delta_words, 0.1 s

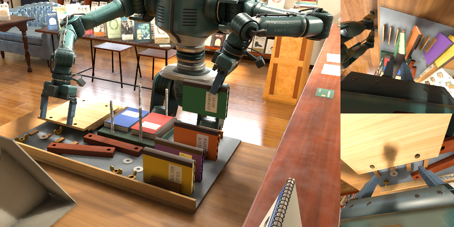R -385 526 1098, -15 94 -30, 89 0 -46, 110. L 147 379 1019, -30 94 15, -45 0 -89, 18. Base. Camera 603, 1 42 91, 100 -2 0

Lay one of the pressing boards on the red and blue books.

R right 8 down 11 away 17 tipaway 0 L up 1 tipaway 0 close 18
